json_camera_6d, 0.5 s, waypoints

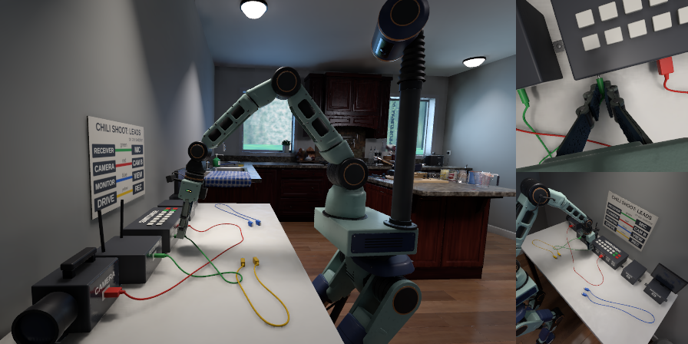R -259 203 866, -24 97 8, -8 -10 99, 11. Base. Camera 352, 2 -100 -10
{"arm": {"position": [-0.259, 0.203, 0.866], "rotation": [-0.967, -0.234, -0.100, -0.079, -0.099, 0.992], "gripper": 0.011}, "base": [0.000, 0.000, 0.000]}

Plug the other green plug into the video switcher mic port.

{"arm": {"position": [-0.275, 0.202, 0.864], "rotation": [-0.966, -0.235, -0.107, -0.084, -0.104, 0.991], "gripper": 0.005}, "base": [0.000, 0.000, 0.000]}
